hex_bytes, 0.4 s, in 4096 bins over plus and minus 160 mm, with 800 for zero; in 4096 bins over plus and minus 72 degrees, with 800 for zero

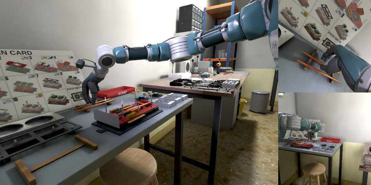R -223 180 663, -1 100 0, -78 0 63, 15, tips 15 32 125, 24 62 125, 7 62 125, -10 40 66, -21 39 60. Base. Camera 213, -1 22 98, 100 3 0

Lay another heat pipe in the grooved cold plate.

8017FC85D800800800D57800800800800800800800800800800800800800800800800800800
